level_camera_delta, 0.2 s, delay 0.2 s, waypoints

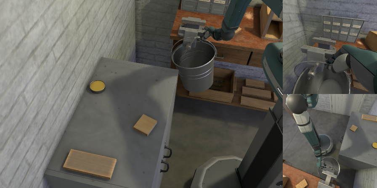R 341 1064 1345, -54 82 21, 36 0 93, 0, tips 15 45 123, 21 50 125, 5 44 123. Camera 2051, 0 75 66, 100 0 0

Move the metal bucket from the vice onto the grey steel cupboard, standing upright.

R499472486500500500500t505531483i497474487m500492495
